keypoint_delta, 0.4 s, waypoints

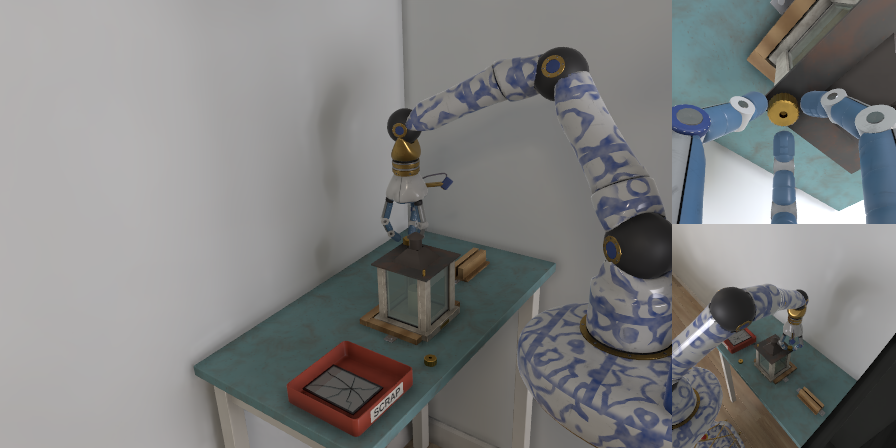R 119 599 1280, 0 100 -1, -44 0 -90, 30, tips 0 -23 147, 20 11 147, -20 11 146. Base. Camera 773, -3 40 92, 100 7 0

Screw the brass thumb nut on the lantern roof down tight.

R501507500456500494541501507t500505499i496498500m503498501 B500500500
